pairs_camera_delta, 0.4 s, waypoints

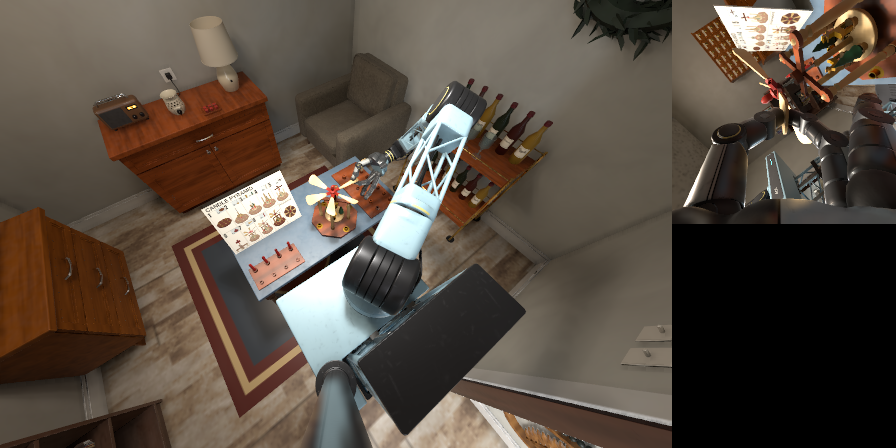R 97 -220 1102, -83 56 6, 51 70 50, 0, tips 0 -10 175, 30 103 173, 0 10 177, -30 100 174. Camera 1150, 0 -49 -87

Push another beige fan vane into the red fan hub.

position x=+13 y=+44 z=-23 rotation rx=-0.4 ry=+12.0 rz=+22.0 thumb thumb_x=+0 thumb_y=+25 thumb_z=-14 index index_x=+0 index_y=+5 index_z=-4 middle middle_x=+0 middle_y=-38 middle_z=-24 ring ring_x=+0 ring_y=+0 ring_z=+0
